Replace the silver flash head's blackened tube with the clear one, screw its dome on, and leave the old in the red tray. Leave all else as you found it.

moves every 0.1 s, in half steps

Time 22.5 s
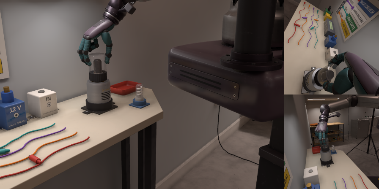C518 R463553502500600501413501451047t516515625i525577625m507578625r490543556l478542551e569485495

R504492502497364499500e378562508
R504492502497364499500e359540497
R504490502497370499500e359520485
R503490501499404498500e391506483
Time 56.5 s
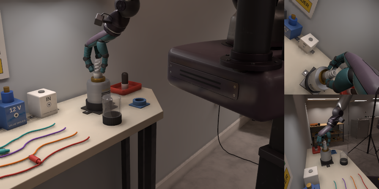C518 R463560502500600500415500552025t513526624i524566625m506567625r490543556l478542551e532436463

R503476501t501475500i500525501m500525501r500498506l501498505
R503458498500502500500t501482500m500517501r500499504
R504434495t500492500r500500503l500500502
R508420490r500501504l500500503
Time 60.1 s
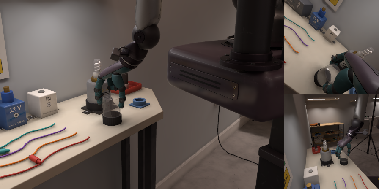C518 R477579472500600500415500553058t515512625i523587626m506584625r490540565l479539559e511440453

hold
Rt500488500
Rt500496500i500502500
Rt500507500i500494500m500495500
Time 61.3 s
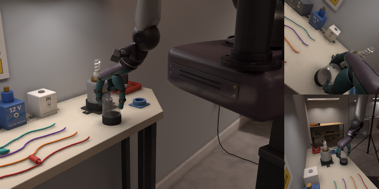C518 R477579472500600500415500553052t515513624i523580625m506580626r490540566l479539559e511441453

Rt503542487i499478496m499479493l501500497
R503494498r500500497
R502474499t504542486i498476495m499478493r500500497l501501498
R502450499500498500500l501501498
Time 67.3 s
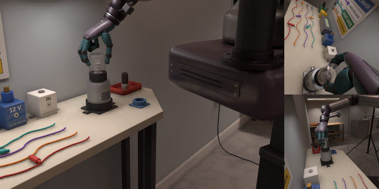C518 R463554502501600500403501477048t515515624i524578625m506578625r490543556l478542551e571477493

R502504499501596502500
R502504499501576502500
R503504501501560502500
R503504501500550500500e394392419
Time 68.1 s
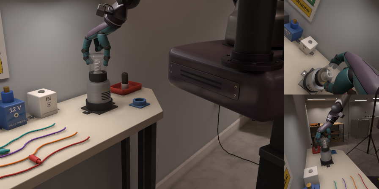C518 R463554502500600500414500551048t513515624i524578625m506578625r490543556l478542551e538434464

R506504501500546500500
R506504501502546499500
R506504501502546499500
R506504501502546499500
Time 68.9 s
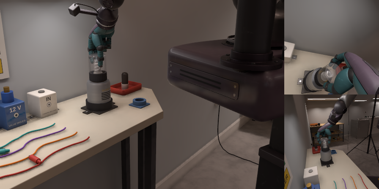C518 R463554502500600499466501594048t515515624i524578625m506578625r490543556l478542551e504434429

R504504499503622498500
R504504499503630498500
R504504499501632497500
R503504498501634497500
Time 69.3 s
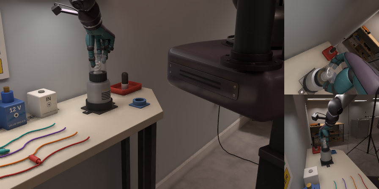C518 R463554502499600500539500592048t515515624i524578625m506577625r490543556l478542551e491444418

R503504498499634498500
R503504498499634498500
R503504498499632498500
R503504498499632498500
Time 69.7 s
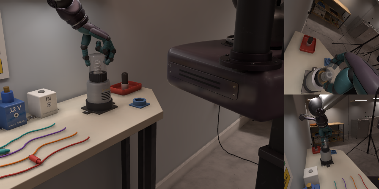C518 R463554502499600500593501537048t514515624i524578625m506578625r490543556l478542551e483458426

R503504498499626498500t506543485m500481495
R503502498499590498500
hold
hold
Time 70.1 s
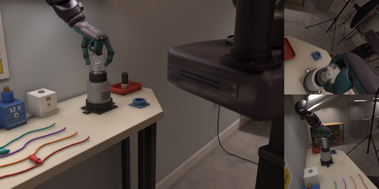C518 R463554502500600501598500482048t514515624i524578625m506578625r490543556l478542551e483468438

hold
hold
R502498499500500500500
hold
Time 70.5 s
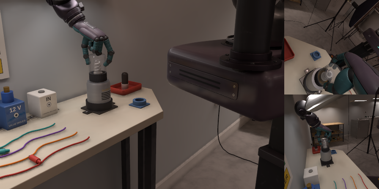C518 R463554502500600501598500479048t515515624i524578625m506578625r490543556l478542551e483468439

hold
hold
hold
hold
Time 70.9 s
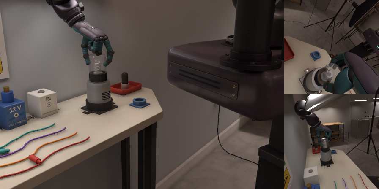C518 R463554502500600501598500479048t515515624i524578625m506578626r490543556l478542551e483468439

hold
hold
R504500499t504531493i498483497m500486497
R504502499498498501500t501509499i499495499m500496499
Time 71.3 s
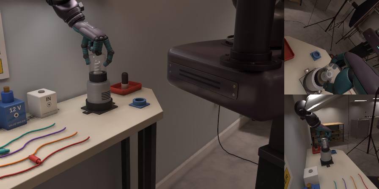C518 R463554502500600501598500479048t515515624i524578625m506578626r490543556l478542551e483468439

Rt500499500i500501500m500501500
Rt500497500i500504500m500503500
R503502498499498498500t500495499i500505500m500505500
R502500499499496498500t500490500i500511500m500511500r500500503l500498504
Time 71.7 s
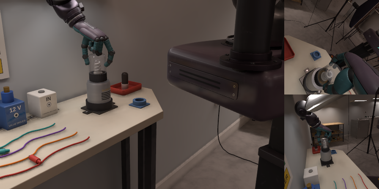C518 R463554502500600500598500480055t515511624i524582625m506581626r490543556l478542551e483468439

R502498499500486500500t500493500i500506500m500507500r500498506l500499503
R503496501500472500500t500497500i500501500m500502500r500496505l501498506
R504496499501438502500t500502500r500498505l501499504
R504496499500402500500r500501503l501499504
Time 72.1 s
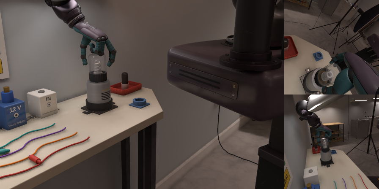C518 R463554502500600500600500490067t515505624i524587625m506588626r490540561l478539556e482466435

R503496498500378500500r500501503
R503496498500368500500r500500502l500500502
R503496498502366499500
R503496498502366499500r500499501
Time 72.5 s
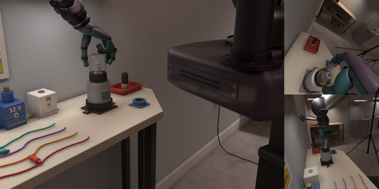C518 R463554503500600499576500565064t515507624i524586625m506587626r490541565l479539560e485453421

R502498496502366499500
R502498496500366500500r500500501
R502500496501366502500
R502498496499370503500
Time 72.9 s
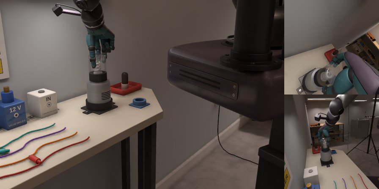C518 R463554503501600500507500600064t515507624i524586625m506586626r490540566l479539560e495440419

R502498496499384503500
R503498498499398503500
R502498499501410502500
R502496499499424503500
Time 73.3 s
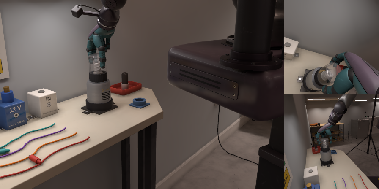C518 R463554502501600500451501587064t515507624i524586625m506586626r490540566l479539560e510432436

R502494499499438503500
R502494499499448503500
R502496499499452503500
R502498499499454503500
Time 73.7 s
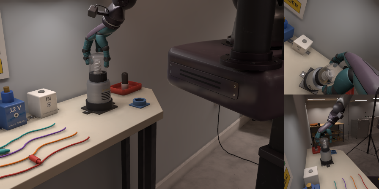C518 R463554502501600500420501560064t515507624i524586625m506586626r490540566l479539560e528431456

R502498503499454503500
R502496503499448503500
R502494503499442503500
R502490503499438503500
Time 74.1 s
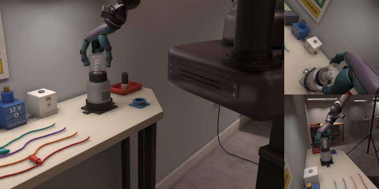C518 R463555502501600500406501533064t515507624i524586625m506586626r490540566l479539560e555445478

R502490503499432503500
R501492502499418503500
R500496500498404501500
R502498499498390501500
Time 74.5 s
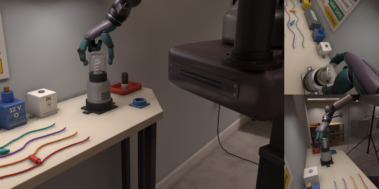C518 R463554503501600500401501488064t515507624i524586625m506586626r490540566l479539560e572474492

R501500497498378501500e449634531
R501500497498370501500
R499500496500366500500
R499500496500366500500e359536500
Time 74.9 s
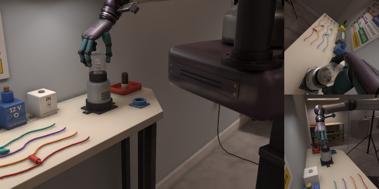C518 R464554503500600500435500424064t515507624i524586625m506586626r490540566l479539560e561493496

R499498496500366500500
R499498496499394498500
R499496496501436497500
hold
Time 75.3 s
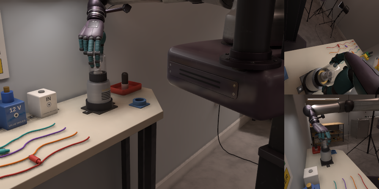C518 R463554502499600499491499400064t515507624i524586625m506586626r490540566l479539560e541495494

hold
hold
Rt500502500i500499500m500499500
Rt500506500i500495500m500495500
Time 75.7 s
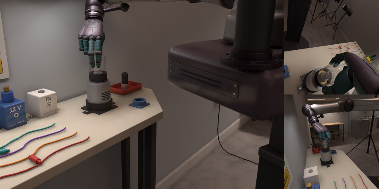C518 R463553502500600499497499400064t515507624i524586625m506586626r490540566l479539560e540494494

R502500499500502500500
Rt500505500i500495500m500495499
Rt500505500i500495500m500494499
R502498499500502500500i500495500m500495500
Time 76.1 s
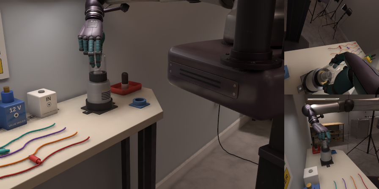C518 R463554502500600499497499400053t515513624i524581625m506581625r490540566l479539560e540494494

Rt499500500i500499500m501500500
Rt501516498i499493499m500493498r500500498l500500498
R503498501501508502500t502532493i498485498m500485496r500500497l501500497
R502500499501546502500t504542487i498479496m499479494e550504510
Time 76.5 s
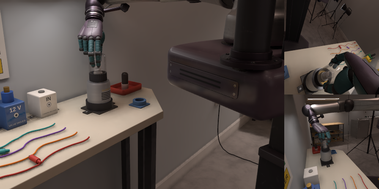C518 R463554502500600500495500400049t516515624i524579625m506580625r490540564l479539558e540494494

R502498499501588502500i498479496r500500497l501501497
R502498499500618500500t503542486i498476495m499477493r500500497e626496513
R502498499500628500500l500500498
R502498499501632502500r500500497l500500498
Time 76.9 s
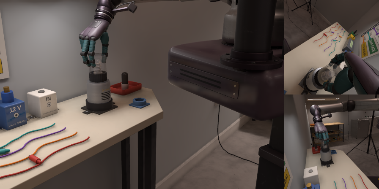C518 R463554502501600500448501415048t516516624i524579625m506579625r490540561l479540555e559493496

R502500499501632502500e607428484
R502500499499624503500r500501497l500501498
R502500499499614503500
R502500499501600502500
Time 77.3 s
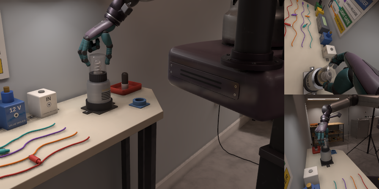C518 R463554502501600500403501475048t516516625i524578625m506579625r490541558l479540553e572477493

R502500499501584502500i497478495m500479494r500501498l500501498
R502500499501572502500
R502502499501564502500
R502502499500560500500r499501499e357362393
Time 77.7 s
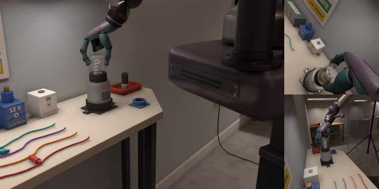C518 R463554502500600500404500529048t516516625i524578625m506579625r490542556l478541551e560449481

R503502498500552500500
R503502498500546500500
R503502498500542500500
R503500501502540499500
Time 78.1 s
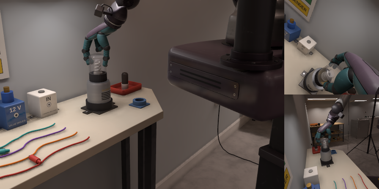C518 R463554502500600499417500555048t515516624i524578625m506579625r490542556l478542551e534433461

R503500501502540499500
R503500501502540499500
R503500501502546499500
R503500501501560497500
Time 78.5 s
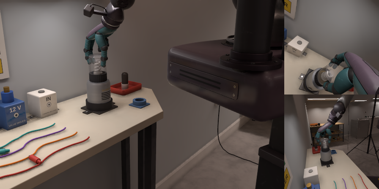C518 R463554502499600500430500571048t515516624i524578625m506579625r490542556l478542551e517430444

R503500501502574499500
R503500501502588499500
R503500501502606499500
R503500501502620499500e420558419
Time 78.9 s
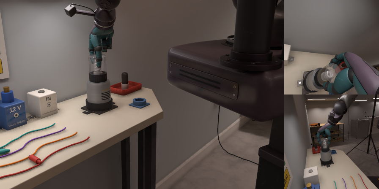C518 R463554502500600499476500597048t516516625i524578625m506579625r490542556l478542551e501435426

R503500501502628499500
R504500499502632499500
R504500499501632497500
R504500499499626498500
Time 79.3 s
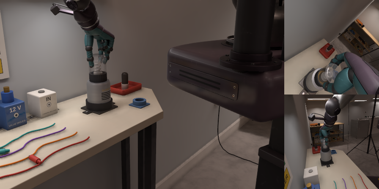C518 R463554502499600500551500586048t516515625i524578625m506578625r490542556l478542551e490446419

R504500499499612498500
R504500499499594498500
R504500499499572498500
R504500499499556498500
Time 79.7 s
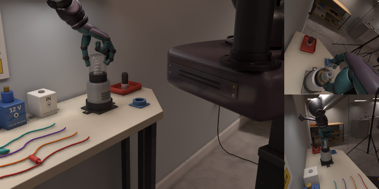C518 R463554502500600501591500542048t515515625i524578625m506579625r490542556l478542551e484457425

R504500499499548498500
R504500499499544498500
R506500498499544498500
R505500497498544501500
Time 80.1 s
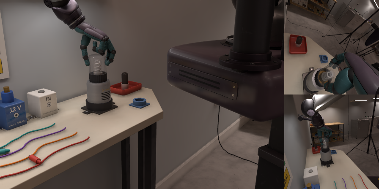C518 R463554503500600501599500516048t513516624i524578625m507579625r490542556l478542551e483462431

R505500497498544501500
R505500497498540501500
R505500497499532498500t508543485m498478493r500501500
R503498498500496500500
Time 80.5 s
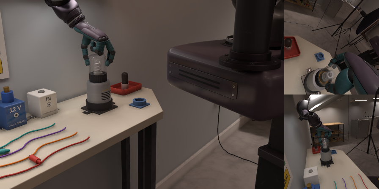C518 R463554503500600501600500493047t508516624i525577625m507580625r490543556l478542551e483466436

Rt514543485
hold
Rt514543485m499477493
hold
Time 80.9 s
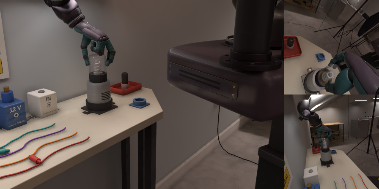C518 R463554503500600501600500500048t511515624i525577625m506579625r490543556l478542551e483465435

Rt510534491i497485497m499483495
R503498498498500501500t503512499i499495500m500494499
Rt500499500i500501500m500501500
R503498498498500501500t500497500i500503500m500503500
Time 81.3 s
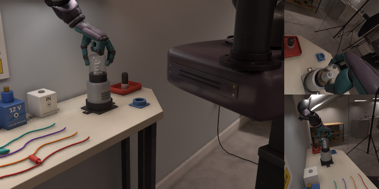C518 R463554503500600500600500501049t511514624i525578626m506580626r490543556l478542551e483465435

Rt500496500i500505500m500505500
R502496499500500500500t502486499i499515500m500515500r500498503l500500503
R503492501t503488500m500510500r500499503l500499503
R503476501500502500500t503494500i499506500m500504500r500498507l501498506
